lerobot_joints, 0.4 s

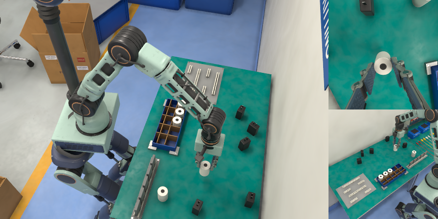R joints 10 27 -7 103 4 49 80, 498 -133 914, 1 -1 -100, -99 16 -1, 38. Torso joints 318. Base. Camera 405 -733 2000, -7 61 -79, 99 11 0
{"j1.pos": 10.0, "j2.pos": 27.5, "j3.pos": -7.3, "j4.pos": 103.4, "j5.pos": 4.3, "j6.pos": 48.7, "j7.pos": 80.2, "grip.pos": 28, "t1.pos": 317.6, "forward.pos": 0.0, "left.pos": 0.0, "turn_left.pos": 0.0}

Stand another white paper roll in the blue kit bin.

{"j1.pos": 1.5, "j2.pos": 18.1, "j3.pos": -6.6, "j4.pos": 117.6, "j5.pos": 3.1, "j6.pos": 44.3, "j7.pos": 89.2, "grip.pos": 0, "t1.pos": 317.6, "forward.pos": -0.1, "left.pos": -0.2, "turn_left.pos": 0.0}
